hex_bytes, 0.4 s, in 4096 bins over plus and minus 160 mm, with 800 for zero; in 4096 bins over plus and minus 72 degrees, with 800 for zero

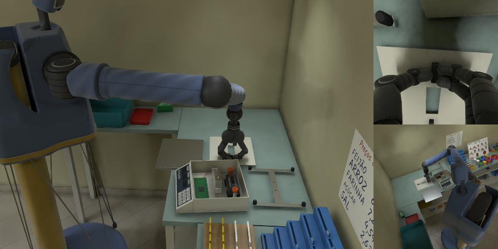R 220 1035 1479, 0 100 1, -100 0 6, 7, tips 0 -18 158, 15 12 160, -15 12 160. Base. Camera 1048, 0 49 87, 100 1 0

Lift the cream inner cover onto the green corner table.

7FB7FE802800800800E6D8006FE8708008CF85E8008E6860800800800
